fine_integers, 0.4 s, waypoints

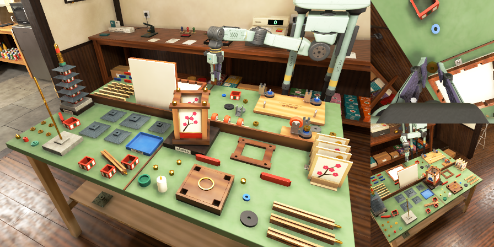R 572 -518 89, 0 0 -100, 91 -42 0, 24. Base. Camera 1796 -99 642, -74 -38 -56, -43 90 -5
57243,-51785,8949,-26443,-16935,-36,2383,0,0,0

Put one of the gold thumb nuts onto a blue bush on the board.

57147,-44844,12432,-25147,-18791,-46,1429,-23,26,0
